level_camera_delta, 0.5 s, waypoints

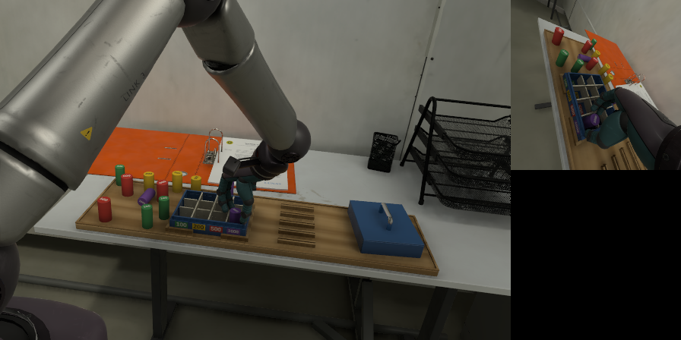R -2 472 758, 0 100 3, -63 -2 78, 38, tips 15 20 125, 24 73 125, 6 73 126, -10 41 59, -22 40 54. Base. Camera 538, 4 44 90, 100 -8 0

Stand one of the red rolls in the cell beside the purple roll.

R494473500500500500499t500501500i500500500m501500500r500499504l501498505
